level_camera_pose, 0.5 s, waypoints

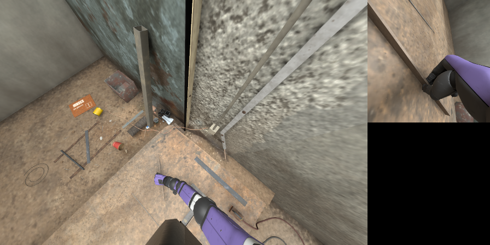R -182 1063 -46, -9 92 39, -97 0 -23, 0, tips 15 40 122, 17 55 121, 7 54 122, -8 29 70, -17 30 62. Base. Camera 1080, 0 93 36, 100 0 0
R454766239491592539403500477000t500500500i500500500m500500500r500500500l500500500 B500500500

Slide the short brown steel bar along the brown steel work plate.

R458760241494592540401500484000t504534479i502483493m498482490r500499493l501500497
